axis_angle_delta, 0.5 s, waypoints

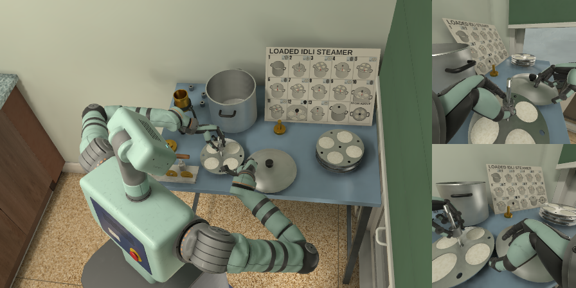R 437 16 74, 11 70 -71, 99 -13 2, 29, tips 13 11 104, 13 67 105, 5 37 63. L 450 130 90, -14 -69 -72, -98 20 -1, 9, tips 13 -24 105, 13 -53 105, 6 -38 56. Base. Camera -213 -672 1412, 39 49 -78, 67 -73 -12

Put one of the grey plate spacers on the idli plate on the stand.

right position: 0.0 0.0 0.0; gripper: 2.8; thumb: 0.0 0.1 0.0; index: 0.0 0.0 0.0; middle: 0.0 0.0 0.0
left position: 0.0 -0.1 -4.0; rotation: 0.52 -0.20 0.83 0.1; gripper: 0.0; thumb: 0.0 -0.2 0.0; index: 0.0 0.1 0.0; middle: 0.0 0.0 0.0
base: 0.0 0.0 0.0
